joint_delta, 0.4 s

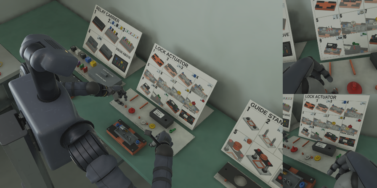R joints 18 55 -46 118 58 -38 39, 420 -112 122, -18 56 -81, 95 31 0, 14, tips 15 26 124, 15 67 125, 6 43 74, -10 40 66, -21 39 60. L joints -8 40 -22 116 2 -49 78, 468 231 55, 27 -38 -89, -90 -44 -9, 9, tips 16 -30 124, 15 -65 125, 6 -43 74, -10 -41 66, -22 -39 60. Torso joints 847. Camera -113 -804 1388, 38 56 -73, 82 -57 -1

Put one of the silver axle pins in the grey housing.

R500500500500500500500501t500500500i500500500m500500500l500500500 L508476490456484529495494t500495499i500506499m500500499r500500500l500500499
